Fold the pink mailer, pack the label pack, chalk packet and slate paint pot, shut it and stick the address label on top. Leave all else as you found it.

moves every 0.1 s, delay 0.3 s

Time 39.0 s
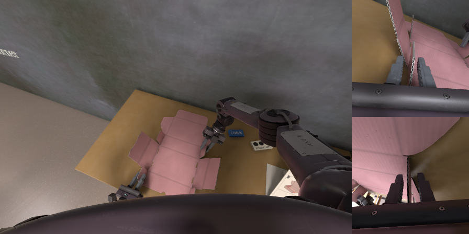C555 R540693327458579455590529467024e574588301 L459689294538517591590471468018e402610226

hold
hold
R501499499
Re493503499
Re490506499
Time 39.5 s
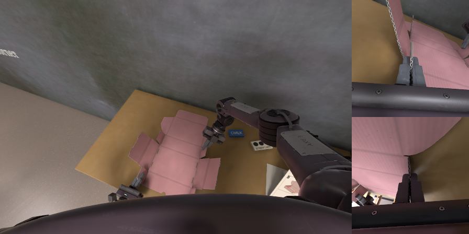C555 R540693327458579455590529467002e574588301 L459689294538517591590471467002e402610226

Re488506498
R500499496501500499500e501506495 L500499500498500502500
R500498496504500497500e527504489 L501499501495500504500
R501496497507500495500e541502484 L503498503492500505500
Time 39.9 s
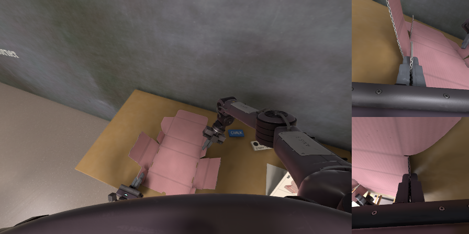C555 R540692327458579455590529468002e572589301 L459688294538516591590471467002e401610226

R501495497509500493500 L505498504490500507500
R500495498509500493500 L505498504490500508500
R499496498507501492500 L504498503492501509500
R498496499505501492500 L504499502494501509500
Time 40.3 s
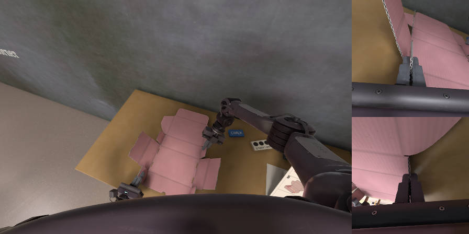C555 R540692326463584461591526469002e582591296 L460688296538527589591473469002e397607228

R498496499505501492500 L504499502495501509500
R498496498506501491500 L504499502495502509500
R498495496508502489500 L505499503492502511500
R498494495511503487500 L506499505488502513500
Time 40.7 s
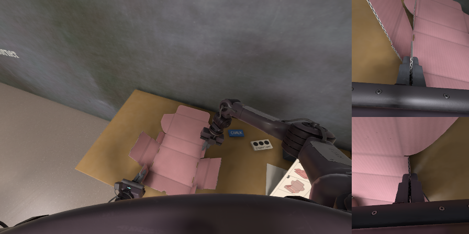C555 R539690326473591470594518470002e591591292 L462687297534541585594482471002e391602231

R498495494513502488500 L506499506487502511500
R498496494514501490500 L506500507487502510500
R498496494514501491500 L506501507486502509500
R498496494514501492500 L505501507486502508500
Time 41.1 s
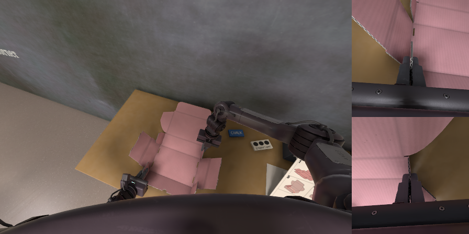C555 R538688324489598484595505468002e595590290 L464686299529558576595494468002e388598234

R498496494515501493500 L505502508485501507500
R499496493516500494500 L505503508484500507500
R499497492517499494500 L505503508483499506500
R498498492517499494500 L505504508483499506500
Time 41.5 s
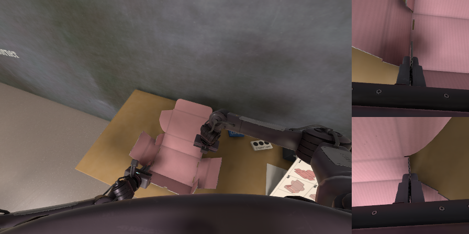C555 R537686322502600506594500466002e598590287 L467686302523576561594499466002e386595239

R498498492517499494500 L505505508484500507500
R498499492516499494500 L505505508484499506500
R498500491516499494500 L504506508484498506500
R497501491516500494500 L504506508484499506500
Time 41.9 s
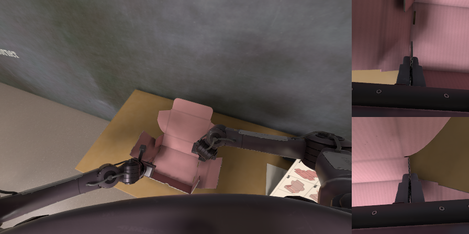C555 R536685319511594532594500466002e601592284 L468687306514591538594500465002e388596246

R498502491516500494500 L504507507483499507500
R498502492516499493500 L504508506484498507500
R499503493515499493500 L504508505485499506500
R499504494514499494500 L504507503487499505500e531497532
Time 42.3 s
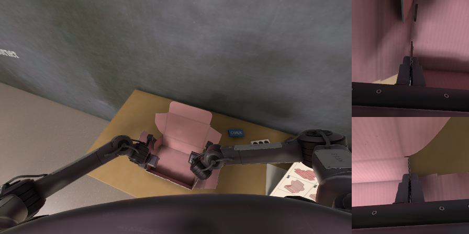C555 R535685315520581555594500465002e599591286 L469689310505599514594500465002e401605255

R499504495514500495500 L503505501491499503500e519493525
R499503496511500495500 L502503500495499502500e511495515
R500502498506500497500
hold
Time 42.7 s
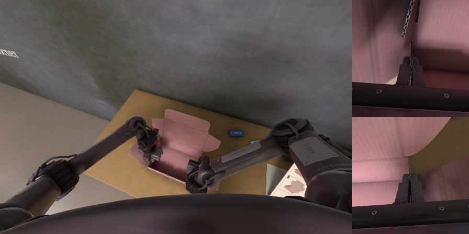C555 R534686311526564572594500466002e585591295 L470691312497600491594500465002e417608269

hold
L502501498500499500512
hold
hold
hold
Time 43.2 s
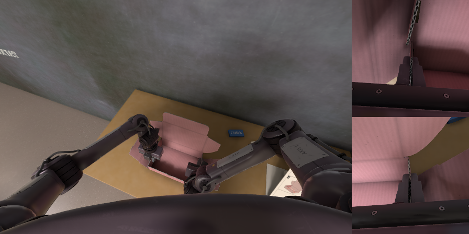C555 R534686310527559576594500466002e580594295 L470691312496599489594500466002e419606272

L501498499502500499500
L499490500508501497500e480494494
L499482499514501495500e466490488
L499479498516501494500
